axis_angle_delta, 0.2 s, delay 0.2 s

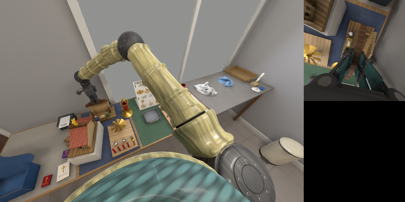R 887 72 210, -1 0 -100, 100 -10 -1, 14. Base. Camera 121 -40 825, 60 -35 -72, -50 -86 0

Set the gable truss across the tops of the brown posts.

position: 0.5 0.6 -6.6; rotation: 0.21 -0.98 -0.04 0.7; gripper: 0.0
base: 0.0 0.0 0.0
